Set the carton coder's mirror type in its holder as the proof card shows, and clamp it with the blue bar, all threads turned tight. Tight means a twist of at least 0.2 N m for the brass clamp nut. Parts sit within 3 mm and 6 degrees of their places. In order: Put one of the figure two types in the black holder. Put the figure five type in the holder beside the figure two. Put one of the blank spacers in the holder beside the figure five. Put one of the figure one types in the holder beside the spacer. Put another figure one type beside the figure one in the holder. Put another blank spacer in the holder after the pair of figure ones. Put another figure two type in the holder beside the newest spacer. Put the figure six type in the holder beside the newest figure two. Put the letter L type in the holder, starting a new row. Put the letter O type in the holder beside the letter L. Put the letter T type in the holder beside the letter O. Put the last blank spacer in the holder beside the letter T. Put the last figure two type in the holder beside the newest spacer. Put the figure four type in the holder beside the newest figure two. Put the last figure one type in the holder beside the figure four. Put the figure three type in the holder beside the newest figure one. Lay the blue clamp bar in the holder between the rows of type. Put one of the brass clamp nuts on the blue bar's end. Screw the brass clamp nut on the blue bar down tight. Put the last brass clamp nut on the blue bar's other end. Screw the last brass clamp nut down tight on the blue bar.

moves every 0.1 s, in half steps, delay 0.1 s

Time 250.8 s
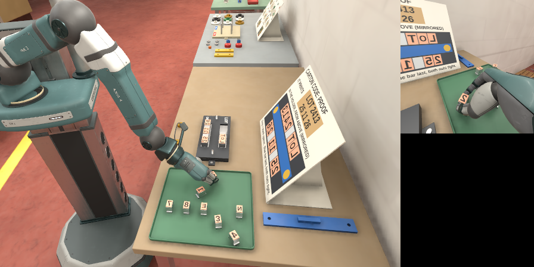C539 R504656395550581532555500416012t516527624i515563626m506544571e425536413

R506498500478470529500
R506498502476466528500
R506498502475464525500
R506498502476464522500
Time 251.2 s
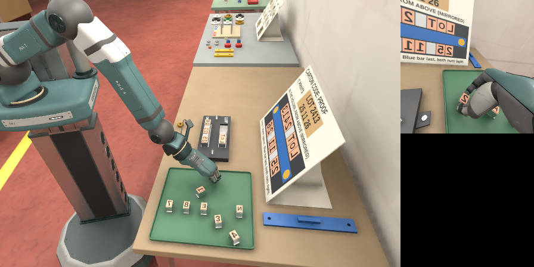C539 R505656395525593526572500431012t516527624i515563626m506544571e424534413

R505500504475462519500
R505500504475462517500
R504500506474460515500
R503500505475462513500
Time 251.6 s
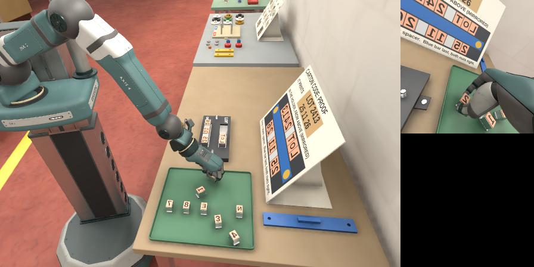C539 R505656395507599513588500452012t516527624i515563626m506544571e424533414

R501502503485476508500
hold
R500490500
R499476502500500500500
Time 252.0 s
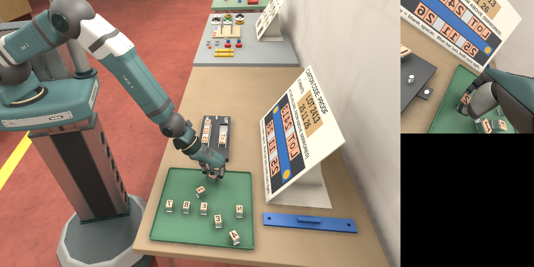C539 R505656395501600504594500466012t515527624i515563626m506544571e425534415

R501454503
R501440511500498500500
R507446542500492500500
R516466579500488500500
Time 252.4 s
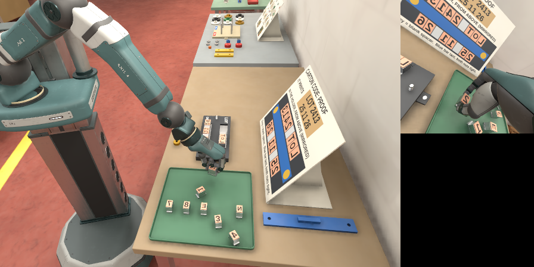C539 R505646397501600504594500467012t515527624i515563626m506544571e422528417

R525486609503482499500
R527496629503480499500
R528498638503478499500
R528498640502478501500
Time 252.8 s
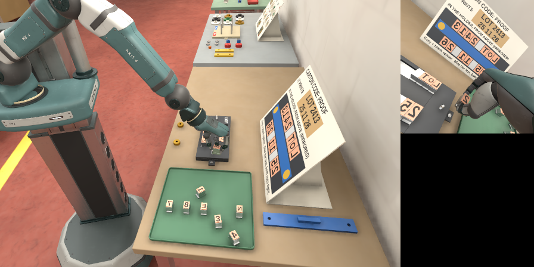C539 R510643420501600505598500479012t515527624i515563626m506544571e422525426

R528498640502478501500
R528500633503480499500
R521508608503486499500
R513518576503490499500
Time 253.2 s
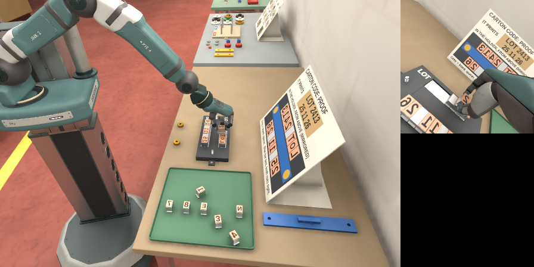C539 R516643447500600506600500494012t515527624i515563626m506544571e425528438

R506530538
R502534513
R500528500
R501514498
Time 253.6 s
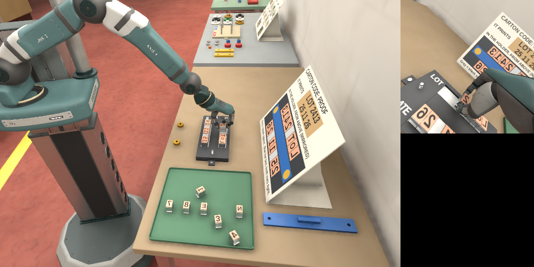C539 R517650454500600507600500497012t515527624i515563626m506544571e427533443

R500504500
R498500499
hold
hold
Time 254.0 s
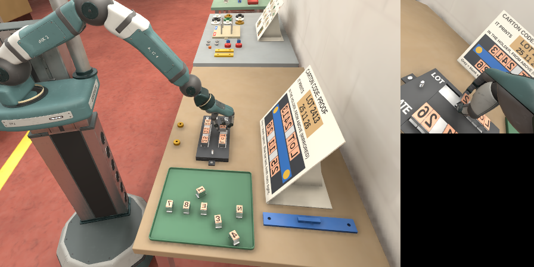C539 R517651453501600507600500497012t515527624i515563626m506544571e428534443

R503502497500502500500
R504506495
R502510494502502501500
R499514496
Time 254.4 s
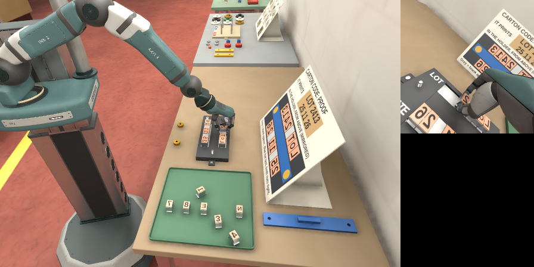C539 R518652453501600507600500496012t515527624i515563626m506544571e428535442

R501514496
R501510496
R501504498501500498500
hold
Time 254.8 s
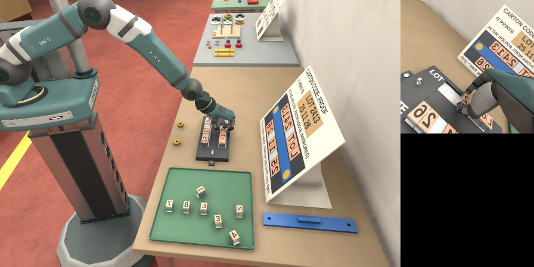C539 R518654452500600508600500496012t515526624i515562626m506544571e429537442

R500502500500500500500
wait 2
Rt499503499i500498499
Rt500501500i500499500
Rt500499500i500501500
Rt500497500i500503500
Rt500495500i500505500
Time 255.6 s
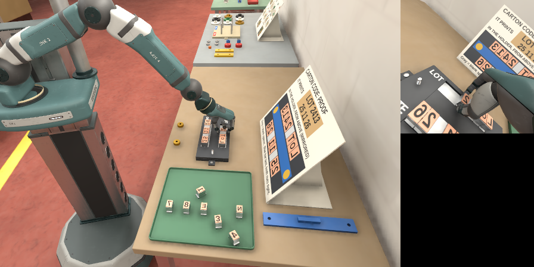C539 R518654452501600508600500496013t515525624i515562626m506544571e429537442

Rt500495500i500508500m500500502
Rt500499500
Rt500502500i500503500m500500502
R500496500m500500502
